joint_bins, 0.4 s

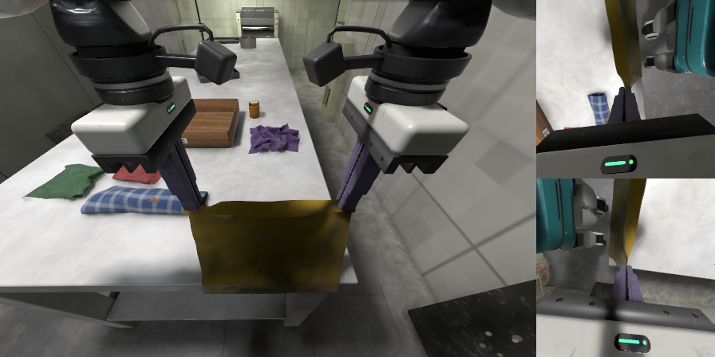R joints 119 38 -87 117 120 -98 -8, 333 -129 197, 0 -1 -100, 100 0 0, 2. L joints 120 38 -88 117 121 -97 -9, 332 124 197, -1 0 -100, -100 0 1, 2. Torso joints 396. Base. Head 0 45. Camera 151 0 428, 71 0 -71, 0 -100 0

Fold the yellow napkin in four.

124 127 117 121 108 137 117 11 122 126 119 121 108 136 118 11 127 128 128 128 128 128
